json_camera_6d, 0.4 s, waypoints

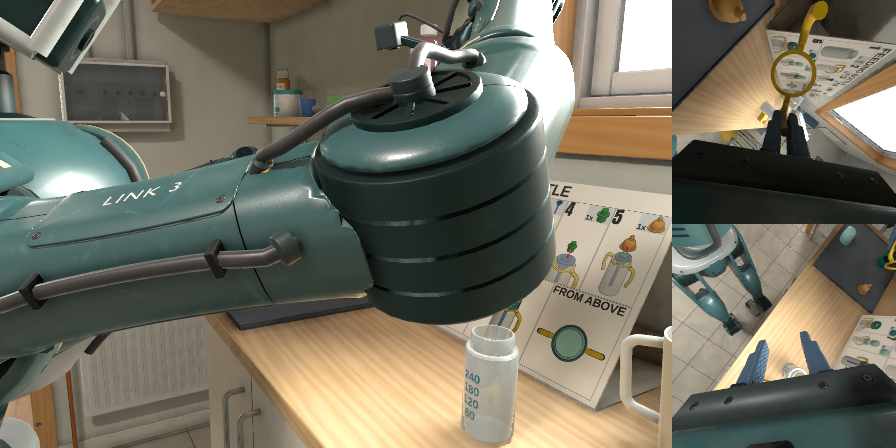R 66 -31 553, -40 74 54, 27 -47 84, 45. L -35 -21 1019, 72 50 -48, 52 -85 -10, 9. Base. Camera 1244, 0 -98 -19
{"right": {"position": [0.066, -0.031, 0.553], "rotation": [-0.879, -0.477, 0.011, 0.265, -0.469, 0.842], "gripper": 0.045}, "left": {"position": [-0.035, -0.021, 1.019], "rotation": [0.456, 0.170, 0.874, 0.517, -0.850, -0.104], "gripper": 0.009}, "base": [0.000, 0.000, 0.000]}

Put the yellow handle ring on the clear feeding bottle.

{"right": {"position": [0.071, -0.039, 0.548], "rotation": [-0.601, -0.799, 0.035, 0.634, -0.450, 0.629], "gripper": 0.044}, "left": {"position": [0.023, -0.052, 0.938], "rotation": [0.481, 0.526, 0.701, 0.513, -0.817, 0.261], "gripper": 0.000}, "base": [0.000, 0.000, 0.000]}
